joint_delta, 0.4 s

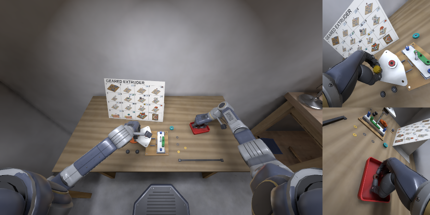R joints 37 50 -57 33 80 -79 -107, 526 -270 3, 0 0 -100, 2 100 0, 8, tips 18 31 106, 18 63 108, 6 44 67, -10 41 60, -22 41 54. L joints 70 35 -109 118 5 -78 51, 414 140 127, 0 0 -100, -100 -1 0, 18, tips 15 -29 124, 23 -64 125, 6 -61 125, -10 -43 56, -22 -41 51. Torso joints 716. Base. Head 0 50. Camera 111 0 733, 64 0 -77, 0 -100 0

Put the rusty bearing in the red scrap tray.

R500500500499500500499503t500497500i500503500m500500500r500500499l500500500 L499500502501501498499485t503474490i498515494m500512495r500501500l500500500 B500500500
